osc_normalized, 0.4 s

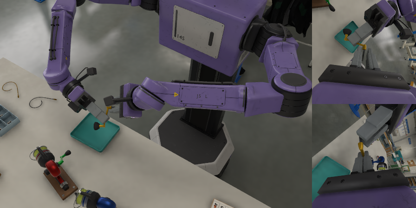R 552 -73 137, 3 95 -32, 42 28 87, 6. L 511 -57 168, 4 -70 -72, -71 -53 47, 18. Camera 886 377 863, -51 -37 -77, -59 81 0

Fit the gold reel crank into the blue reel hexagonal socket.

[0.005, 0.003, -0.003, 0.012, 0.009, -0.013, 1.00, -0.006, 0.075, 0.070, 0.003, 0.003, 0.013, 0.43]
